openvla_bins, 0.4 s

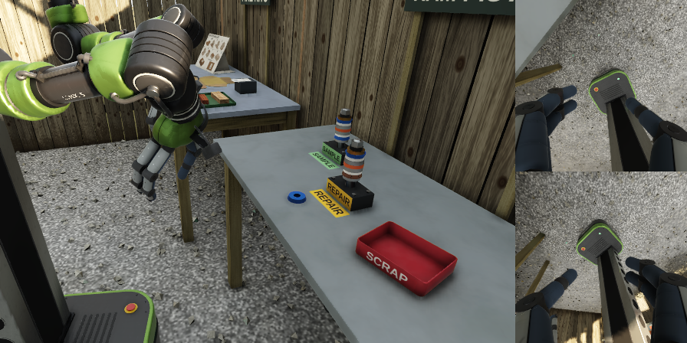R -161 15 588, -34 78 53, -51 32 -80, 69, tips 0 -44 146, 12 42 147, -12 42 147. L -202 -93 790, -2 89 46, -44 40 -80, 69, tips 0 44 146, 12 -42 147, -12 -42 147. Base. Camera 520, 2 -89 -45

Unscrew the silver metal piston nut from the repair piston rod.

128 128 128 128 128 128 140 128 128 128 128 128 128 128 128 128 128 128 128 128 128 128 141 128 128 128 128 128 128 128 128 128 192 123 133
